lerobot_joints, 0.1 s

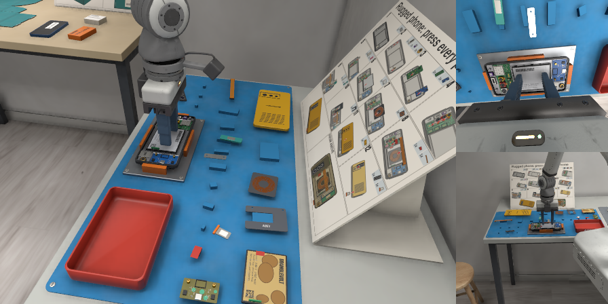R joints -24 42 114 0 24 42, 496 195 41, -1 0 -100, -30 -95 1, 38. Torso joints 545. Camera 502 -311 407, 17 75 -64, 98 -18 5
{"j1.pos": -24.1, "j2.pos": 41.6, "j3.pos": 114.4, "j4.pos": -0.2, "j5.pos": 24.5, "j6.pos": 41.9, "grip.pos": 34, "t1.pos": 545.0}

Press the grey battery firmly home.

{"j1.pos": -24.6, "j2.pos": 41.6, "j3.pos": 114.9, "j4.pos": -0.2, "j5.pos": 24.0, "j6.pos": 42.9, "grip.pos": 34, "t1.pos": 545.0}
